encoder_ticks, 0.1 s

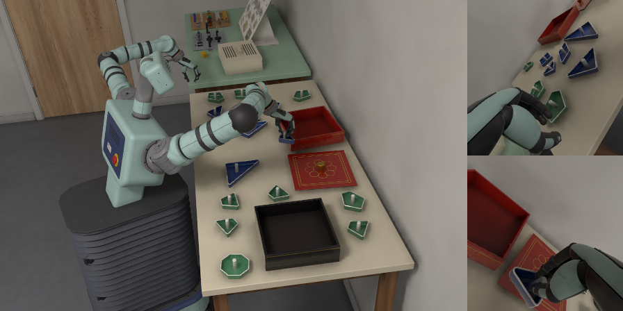R joints 141 68 -111 109 109 -93 128, 597 -204 935, 0 0 -100, 84 -55 0, 5, tips 13 29 105, 18 47 106, 3 46 106. L joints 117 118 -98 99 144 -68 -18, 499 480 911, -1 0 -100, -84 55 0, 22, tips 13 -22 104, 18 -57 105, 4 -56 105. Torso joints 101. Base. Camera -216 -1523 1924, 34 75 -57, 89 -45 -7
3654,2824,782,3284,3286,988,3509,5,13,29,105,18,47,106,3,46,106,3381,3395,929,3169,3688,1269,1848,22,13,-22,104,18,-57,105,4,-56,105,101,0,0,2048

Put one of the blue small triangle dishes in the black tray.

3651,2840,782,3291,3278,994,3501,0,12,36,103,17,43,104,4,43,104,3384,3397,939,3184,3674,1266,1870,22,13,-22,104,18,-57,105,4,-56,105,101,-4,-26,2014
